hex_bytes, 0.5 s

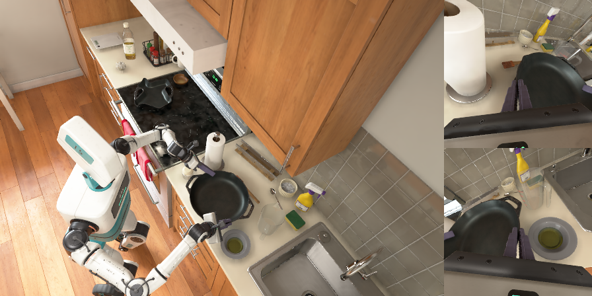R 184 1350 619, 57 65 50, 26 43 -86, 6. L 100 1348 895, 76 65 -7, 28 -42 -86, 6. Base. Camera 1473, 9 78 62, 99 -11 0

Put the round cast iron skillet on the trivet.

8797A5C1296A6FF68CFF375A5F896C97E8E9683FFF800800800
